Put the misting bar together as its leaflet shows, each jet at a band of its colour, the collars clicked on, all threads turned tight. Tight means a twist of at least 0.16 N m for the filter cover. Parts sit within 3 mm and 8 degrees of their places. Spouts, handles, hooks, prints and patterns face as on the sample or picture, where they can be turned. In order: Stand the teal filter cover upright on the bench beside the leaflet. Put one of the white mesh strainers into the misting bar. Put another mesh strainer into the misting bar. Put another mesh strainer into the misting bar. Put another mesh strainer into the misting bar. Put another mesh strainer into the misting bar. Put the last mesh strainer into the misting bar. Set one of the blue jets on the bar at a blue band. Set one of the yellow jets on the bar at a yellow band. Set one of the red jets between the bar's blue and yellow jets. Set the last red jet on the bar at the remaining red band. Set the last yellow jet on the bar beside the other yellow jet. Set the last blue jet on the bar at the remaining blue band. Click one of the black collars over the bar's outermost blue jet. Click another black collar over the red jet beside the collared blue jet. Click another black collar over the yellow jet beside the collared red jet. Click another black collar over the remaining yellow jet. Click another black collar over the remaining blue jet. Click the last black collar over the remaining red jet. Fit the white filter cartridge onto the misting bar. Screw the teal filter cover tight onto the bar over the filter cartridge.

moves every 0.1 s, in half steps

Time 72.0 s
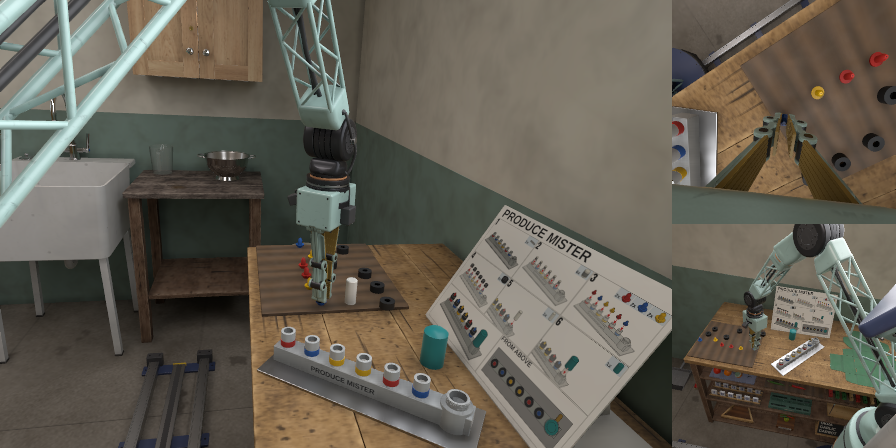C519 R497616466500600500544500590011e468440399

R532468442
R543470421
R548472410
R552474403
R553476401
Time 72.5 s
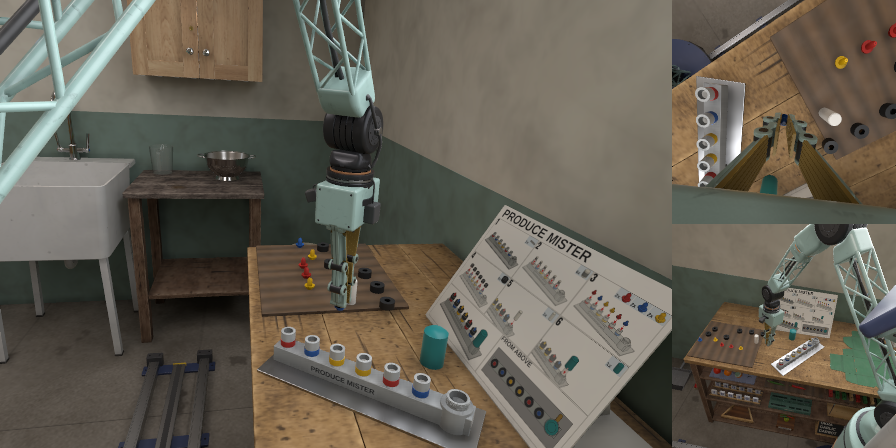C519 R509609446500600502544499590011e474429384

R553478401
R553480401
R553482401
R554484399
R554486399
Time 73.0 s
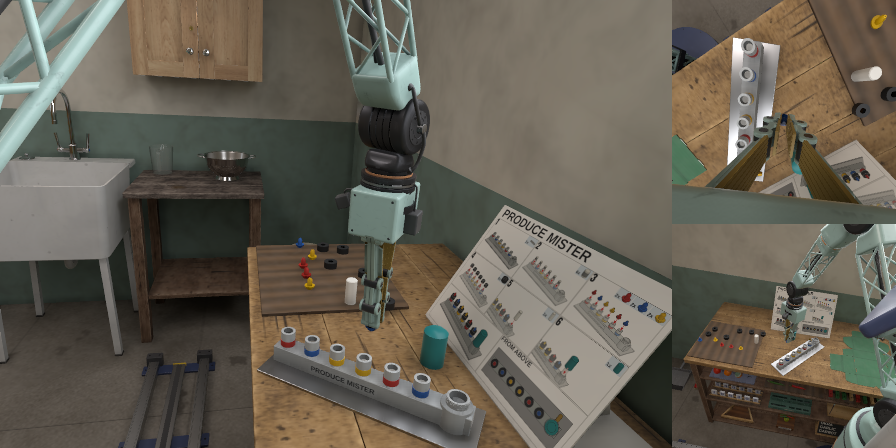C519 R523603420500600502544498590011e482421366

R553490401
R551492405
R550494411
R541498424
R531502442
